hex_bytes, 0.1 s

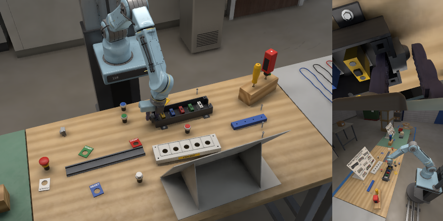R -68 1138 1109, -17 98 -4, -93 -17 -31, 29. Base. Camera 1170, -1 70 71, 100 2 0

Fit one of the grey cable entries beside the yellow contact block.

7F78047FB800800800763800800800
